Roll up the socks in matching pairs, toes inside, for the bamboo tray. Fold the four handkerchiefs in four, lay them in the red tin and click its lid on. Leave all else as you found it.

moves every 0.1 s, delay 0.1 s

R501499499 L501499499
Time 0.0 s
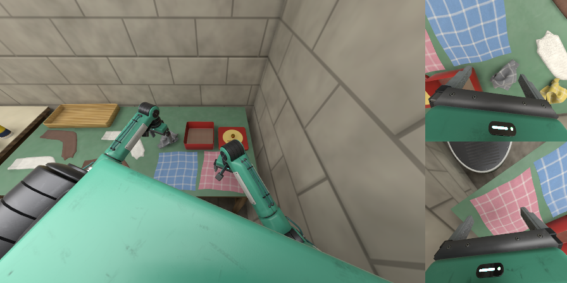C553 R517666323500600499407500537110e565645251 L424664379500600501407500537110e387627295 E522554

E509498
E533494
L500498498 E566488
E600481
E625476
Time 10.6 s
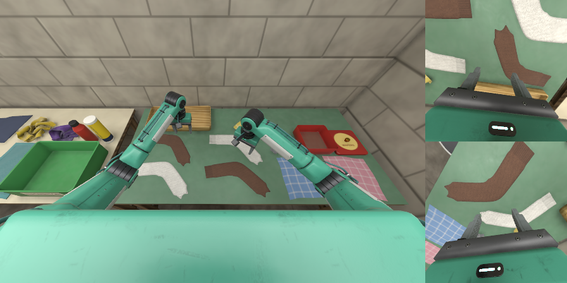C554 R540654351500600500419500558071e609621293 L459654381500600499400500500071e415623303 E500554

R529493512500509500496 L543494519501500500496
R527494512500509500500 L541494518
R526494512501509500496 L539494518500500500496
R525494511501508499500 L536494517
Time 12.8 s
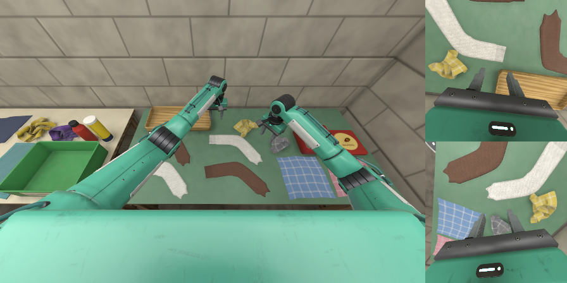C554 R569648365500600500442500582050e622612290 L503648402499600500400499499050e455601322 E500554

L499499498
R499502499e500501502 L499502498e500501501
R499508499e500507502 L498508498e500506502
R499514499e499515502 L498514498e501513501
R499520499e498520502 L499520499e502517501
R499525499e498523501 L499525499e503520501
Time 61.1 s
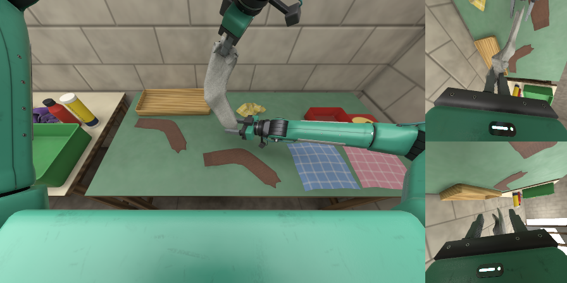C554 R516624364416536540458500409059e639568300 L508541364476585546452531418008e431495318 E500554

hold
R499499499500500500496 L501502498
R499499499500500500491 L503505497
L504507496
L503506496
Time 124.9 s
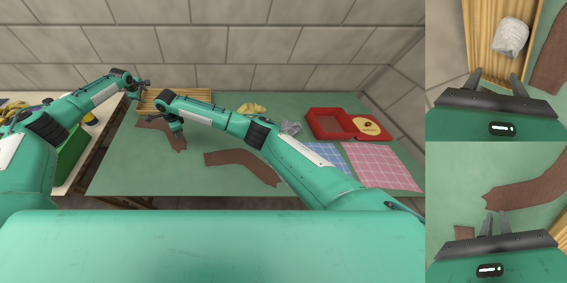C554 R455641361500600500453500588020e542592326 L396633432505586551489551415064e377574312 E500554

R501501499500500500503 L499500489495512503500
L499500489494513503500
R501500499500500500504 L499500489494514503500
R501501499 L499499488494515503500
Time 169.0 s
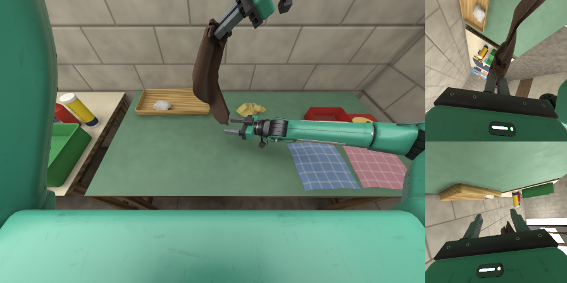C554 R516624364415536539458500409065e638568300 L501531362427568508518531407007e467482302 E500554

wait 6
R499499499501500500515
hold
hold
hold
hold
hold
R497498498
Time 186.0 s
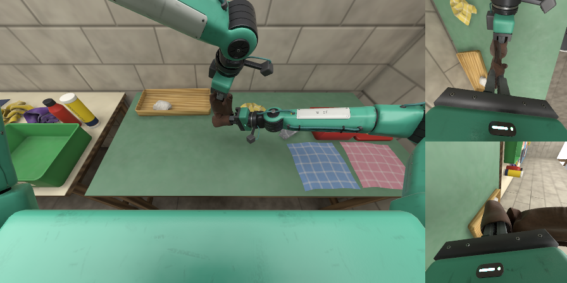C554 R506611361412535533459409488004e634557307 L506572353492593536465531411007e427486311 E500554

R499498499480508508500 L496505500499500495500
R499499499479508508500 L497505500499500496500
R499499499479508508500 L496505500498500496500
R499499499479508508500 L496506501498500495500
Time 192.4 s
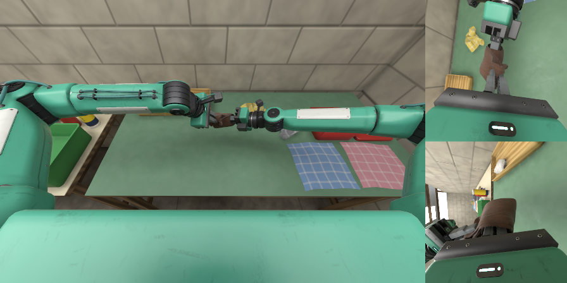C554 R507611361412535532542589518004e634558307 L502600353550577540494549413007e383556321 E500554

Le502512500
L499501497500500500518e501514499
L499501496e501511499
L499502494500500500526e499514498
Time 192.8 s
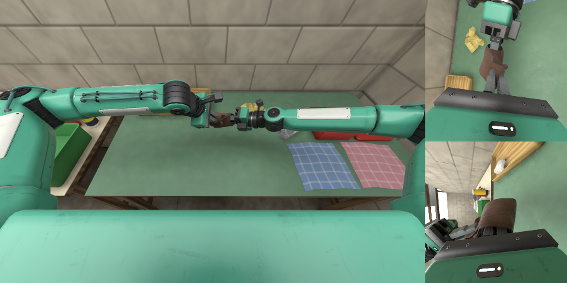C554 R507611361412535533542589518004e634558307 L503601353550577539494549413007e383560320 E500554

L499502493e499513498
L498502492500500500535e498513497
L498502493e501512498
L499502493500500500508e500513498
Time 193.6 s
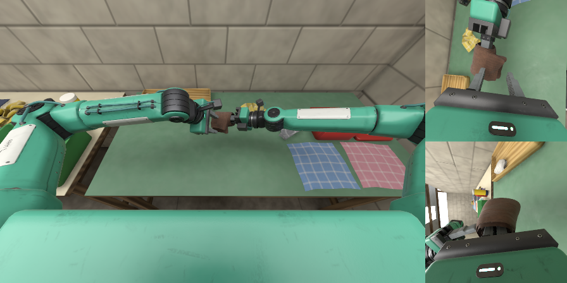C554 R507611361412535533542589518004e634558307 L502603348550577539494549413050e383571318 E500554

L497502488e499515495
L497501487e499513495
L497501487e498513495
L497501488500500500503e498513495
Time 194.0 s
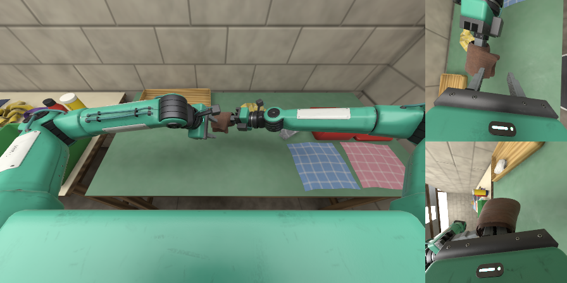C554 R507611361412535533542589518004e634558307 L501604343550577539494548413053e382577317 E500554

L497501490e500512496
L498500492e499512496
L499500495
hold
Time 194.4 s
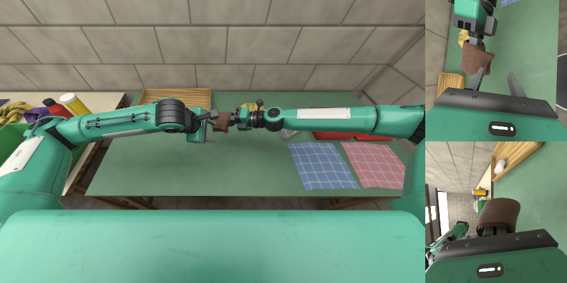C554 R507611361412535533542589518004e634558307 L500605340550577539494548413056e382582315 E500554

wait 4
L500499499
hold
hold
L500499499
hold
L499498499500500500508
L496494501500501501500e500504498
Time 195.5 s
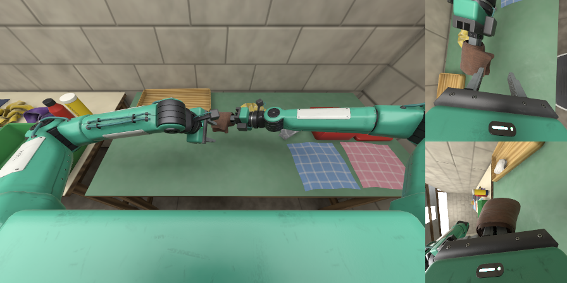C554 R507611361412535533542589518004e634558307 L500605340550577539494548413056e382582315 E500554

L492490503500502502509e499506497
L488486504499502504500e497498499
R499499499501500500500 L486485505498503505508
R500499499508498497500 L488486507498503505500
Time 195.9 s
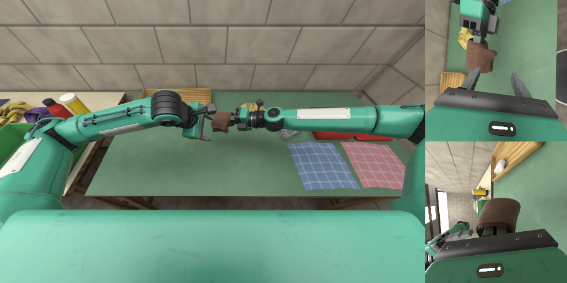C554 R507611361412535533542589518004e634558307 L496600341548580537489547412080e382583314 E500554

R500499499515495494500 L491490508498503505506
R500499499518493493500 L495495510497503504500
R499499499519492493500 L500499512495502503506
R500499499519492493500 L503501515494502502500
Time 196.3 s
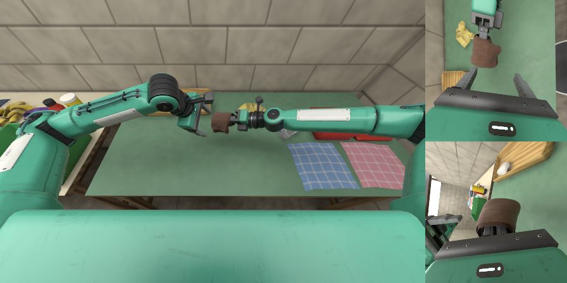C554 R507611361412535533546579540004e634558307 L493597346544584531483542411092e381577315 E500554

R500499499519493493500 L505501518494503502506
R500499499519493492500 L505501520494503503500
R499499499519493492500 L505501520494502503506
R499498499519492492500 L505501519494502502500
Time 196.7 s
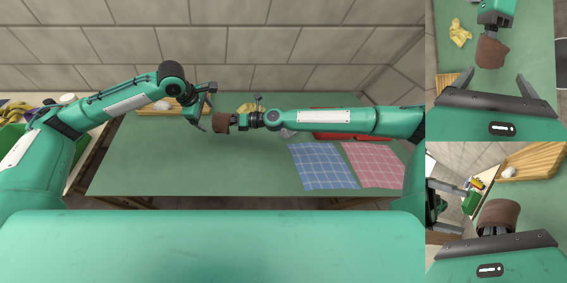C554 R507611362412535533548559565004e634558307 L495598354542588521478533408104e386576319 E500554

R499499498519492493500 L505501517495502502506
R500499498519492493500 L504500514497501502500
R500499498518493493500 L503500509498501501500
R500498499511496495500 L501500504
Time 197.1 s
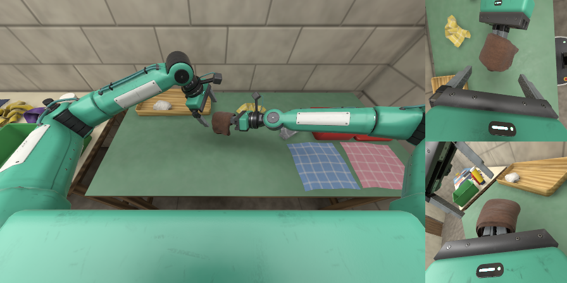C554 R507611361412534533544534583004e634559306 L497599361540591514475526407110e391575322 E500554

R499498499504499498500
R498499499501500500500 L499499499500500500500
hold
hold
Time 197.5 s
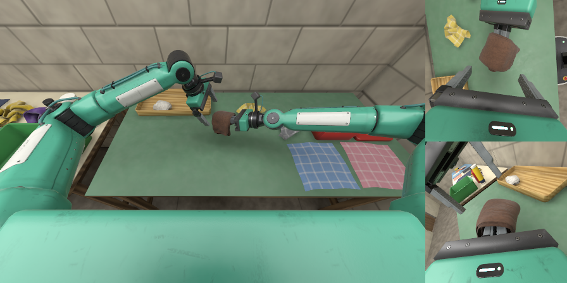C554 R507611361412535533543527586004e634558307 L497599362540591513474525407110e392575323 E500554

hold
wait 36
L502503499e501499501
L504508500
L506512500
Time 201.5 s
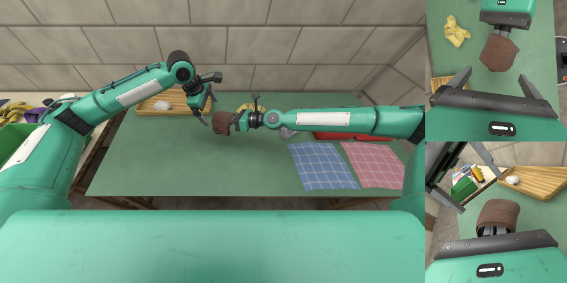C554 R507611361412534533543527586004e634558307 L498599362540591513474525407110e392575323 E500554

L507515501
L508517501
L509518502
L509519501
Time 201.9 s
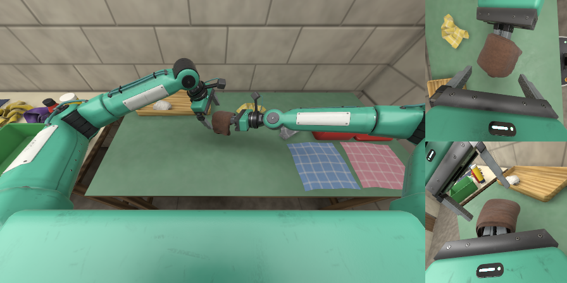C554 R507611361412534533543527586004e634558307 L500605363540591513474525407110e395578323 E500554

L509518501500500500500
L508516501
L507514501
L505510500
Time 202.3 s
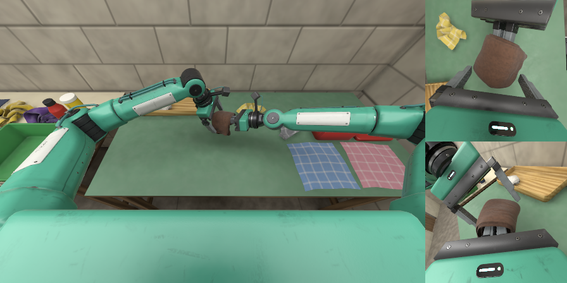C554 R507611361412534533543527586004e634558307 L505613364540591513474525407110e398582324 E500554

L502505500
L500502500500500500497
L500500499500500500496
hold
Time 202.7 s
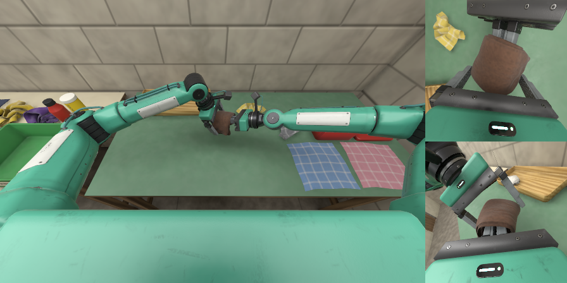C554 R507611361412534533543527586004e634558307 L506617364540591513474525407110e400583324 E500554

L499499499500500500490
hold
L499499499500500500497
hold
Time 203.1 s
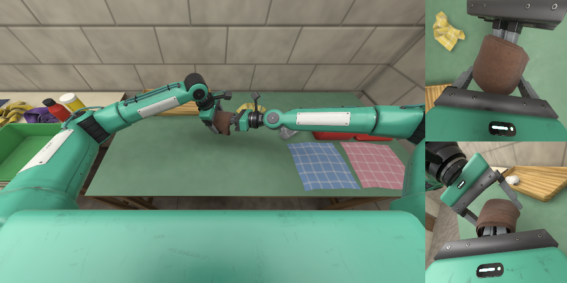C554 R507611361412534533543527586004e634558307 L506617364540591512474524407096e400583324 E500554

L500499499500500500490
L499499499500500500490
L499499499500500500497
hold
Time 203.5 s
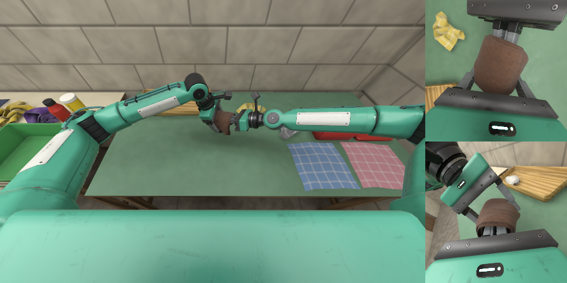C554 R507611361412534533543527586004e634558307 L506617364540591512474524407083e400583324 E500554

L500499499500500499490
L500499499500500499490
L499499499500500500497
hold
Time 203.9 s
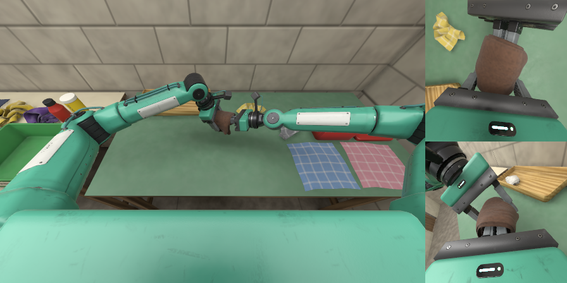C554 R507611361412534533543527586004e634558307 L507617364540591512474524407070e400584324 E500554

hold
hold
L499499499501500500490
L499499499501500500490
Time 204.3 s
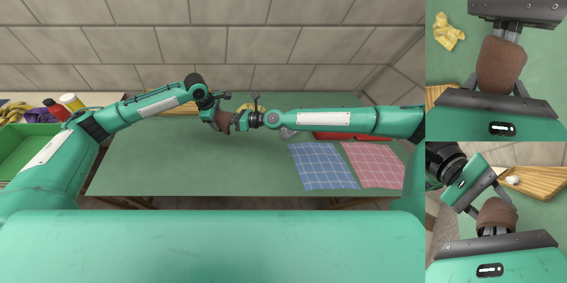C554 R507611361412534533543527586004e634558307 L506617364540591512474524406067e400584324 E500554

L499499498500500500497
hold
L500499499500500500497
hold
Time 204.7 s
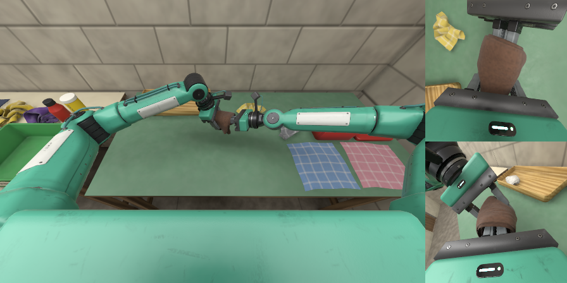C554 R507611361412534533543527586004e634558307 L506617364540591513474524407055e400584324 E500554

hold
L499499498500500500490
L499499498500500500490
hold
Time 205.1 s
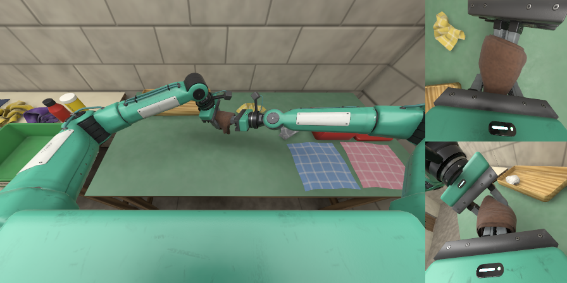C554 R507611361412534533543527586004e634558307 L506617364540591513474524407045e400584324 E500554

L499499498500500500490
L500499499500500500490
L500499498500500500490
L500499498
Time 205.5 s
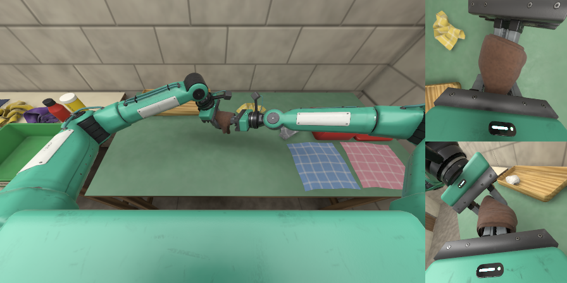C554 R507611361412534533543527586004e634558306 L506617364540591513474524406042e400584324 E500554

hold
L500499498500501499490
L501499498500501499490
L501498498501501500490
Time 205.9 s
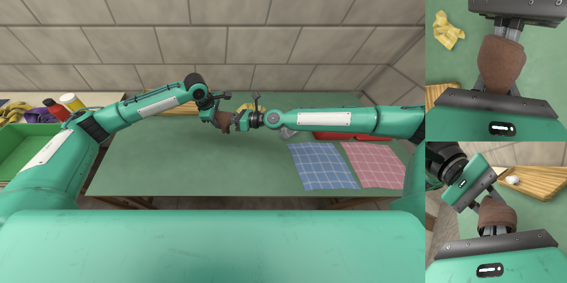C554 R507611361412534533543527586004e635558306 L506617365540591512474524406037e400584324 E500554

L502498497501500500490
L502498497500500499490
L502498497500501499490
L502497498501501499490
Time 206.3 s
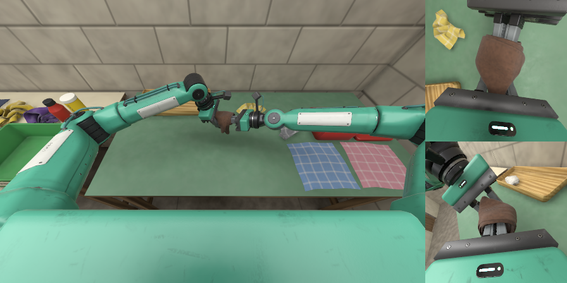C554 R508611361412534534543527586004e635558306 L506617365540591512475524406029e399584324 E500554

L503497498501500500490
L503497498500500500490
L503497498500501499490
L503497498501501499490
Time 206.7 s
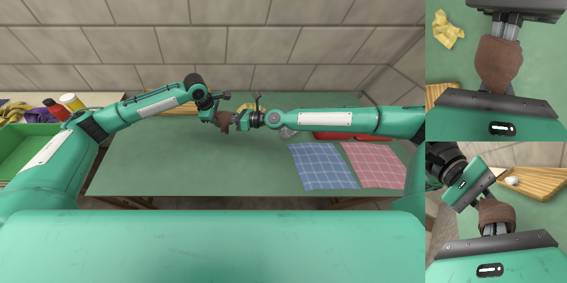C554 R508611362412534534544526586004e635558306 L505617364539591512474523406021e399584324 E500554

L503497498501500499490
L503497498501500499491e502497502
L504497498501501499491
hold
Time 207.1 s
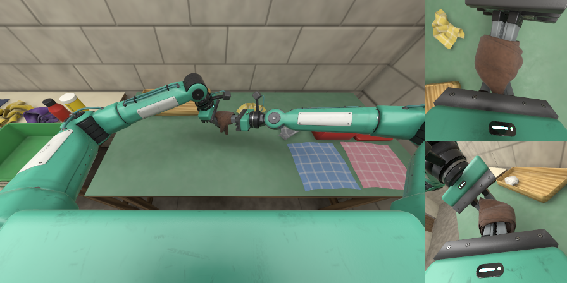C554 R508611362412534534544526586004e635558306 L505617364539591512475524406018e399583324 E500554

hold
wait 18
R495500497499499500510 L502498498
R495500497499499500506 L500498498
hold
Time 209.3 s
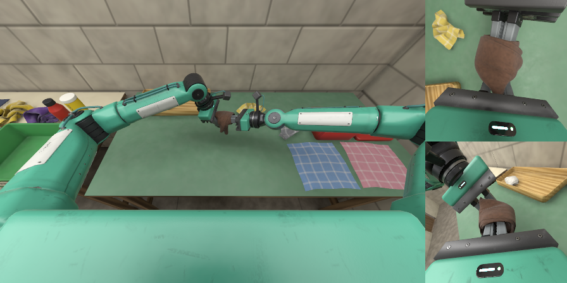C554 R508610362412534534544526586004e635558306 L505617364540591512474524407018e399583324 E500554

hold
L502498498
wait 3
L501498498
hold
L500499499
R497500499 L499500500
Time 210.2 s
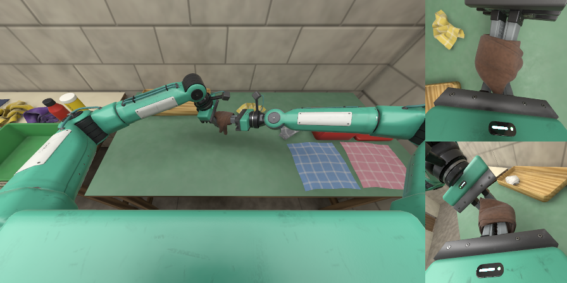C554 R507611361412534533543527586006e635558306 L505617364540591512474524407017e398583323 E500554

L497500500
L496501501
L495501501
L493502502
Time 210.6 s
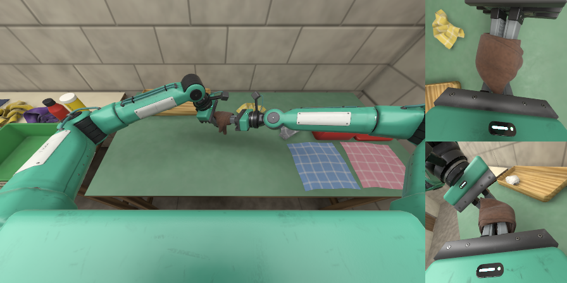C554 R507611361412534533543527586007e635558306 L504618365540591512474525407015e397583323 E500554

L492503502
L491504503500499500490
L490504503
L489504504500500500495
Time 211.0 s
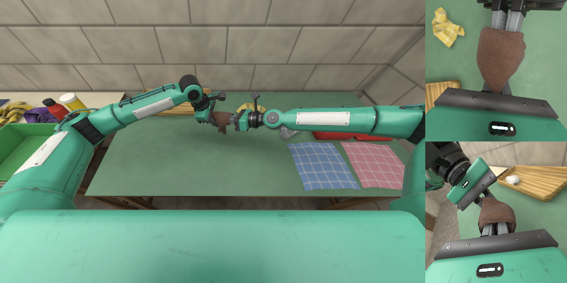C554 R506611361412534533543527586008e634558307 L502619366541591513474525407011e396584322 E500554

L488504504500500501495
L487504504500499501495
L487504504
L487504504
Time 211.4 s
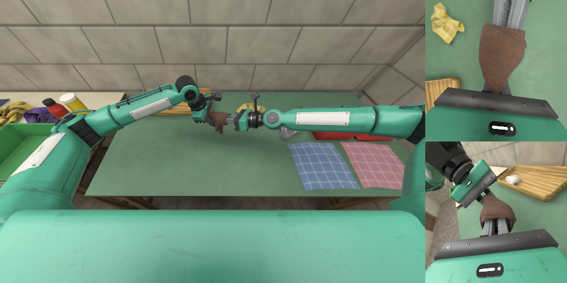C554 R506611361412535533543527586009e634558307 L498621367540591512474524407011e393584320 E500554

L488504504
L488503504
L489503504
L488503504
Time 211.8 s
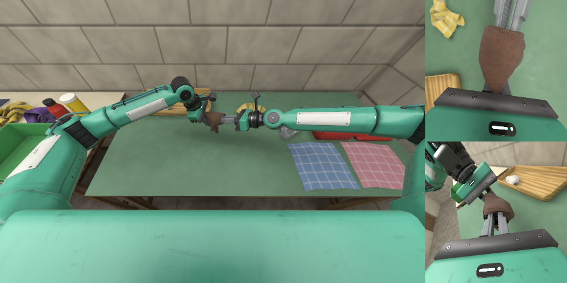C554 R507611361412535533543527586010e635558306 L493622369540591513474524406011e390585318 E500554

L486503504
L483502506
L481502507e490496495
L480502507
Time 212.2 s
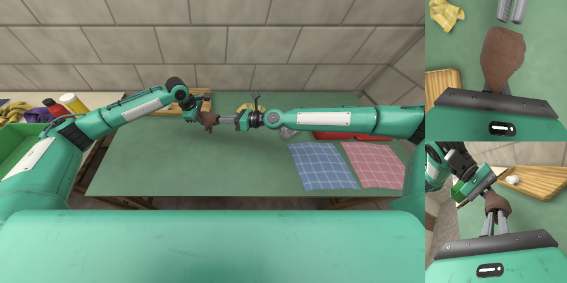C554 R507611361412535533543527586010e635558306 L487624372540591513474524406011e387585316 E500554

L482501506
L486502503
L492500502
hold
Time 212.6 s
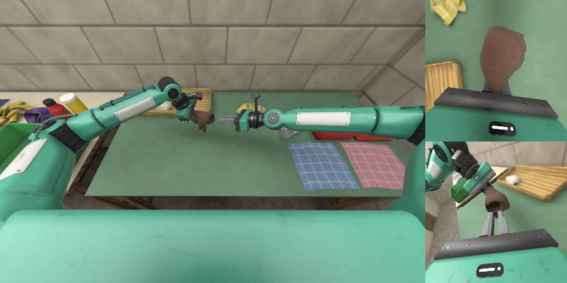C554 R507611361412535533543527586010e635558306 L480625374540591513474524406011e383584314 E500554

hold
hold
hold
hold
hold
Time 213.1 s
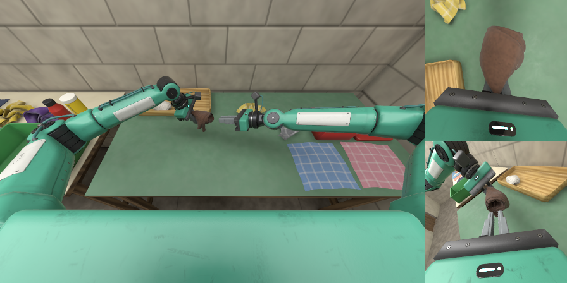C554 R507611361412535533543527586010e635558306 L479625375540591513474524406011e382584314 E500554

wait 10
L499499500
L497499505502499501500
L494498512504497503500
L491497519506496505500
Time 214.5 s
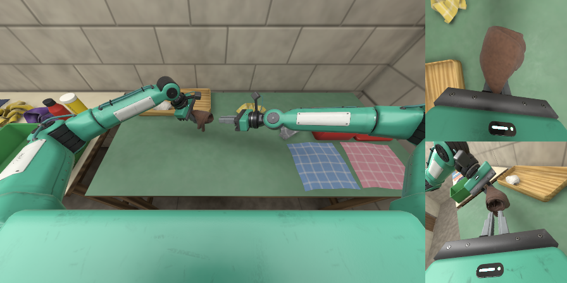C554 R507611361412535533543527586010e635558306 L479625376539591514475525407011e382584314 E500554

L488497524507495506500
L486498528508493507500
L485497531509493508500
L485496533509493508500e509491509
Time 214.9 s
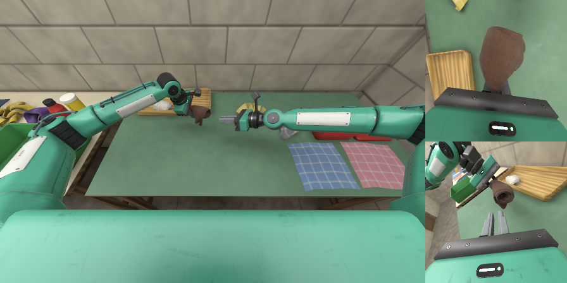C554 R507611361412535533543527586010e635558306 L474625386530592525480532407011e384582316 E500554

L484496534509493508500e509490509
L483496535509492508500e511492509
L484496534509493507500e512495509
L486496533508494506500e513495509
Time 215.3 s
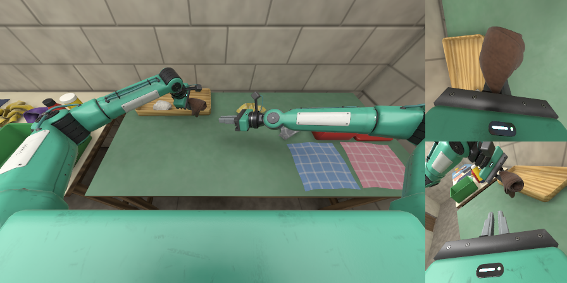C554 R507611361412535533543527586010e635558306 L467624401516591538485540410010e388578319 E500554

L486498532506495505500
L487499533505496502500
L488501534504496501500
L488503536504496500500
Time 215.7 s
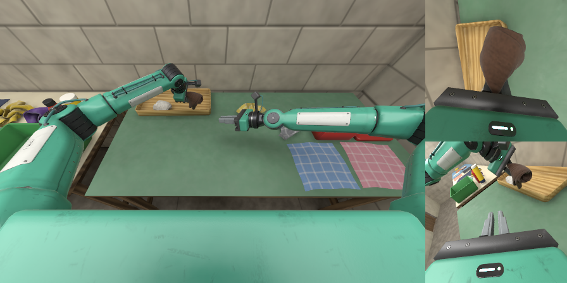C554 R507611361412535533543527586010e635558306 L461623415506588547489547413010e393577323 E500554

L488505538504496499500e521501509
L488508539504496499500e524500510
L488510538504497500500e528500511
L490511533503497500500
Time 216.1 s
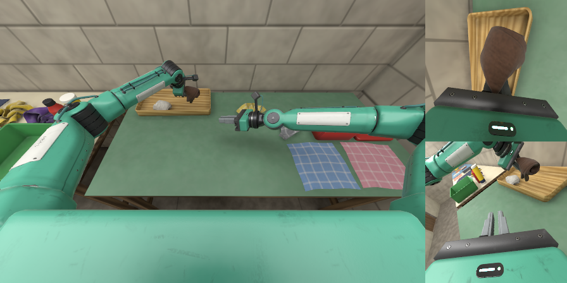C554 R507611361412535533543527586010e635558306 L456626431504586551494551414010e401577326 E500554

L492511527503498500500
L494512520502498500500
L496512513502499500500
L498512505
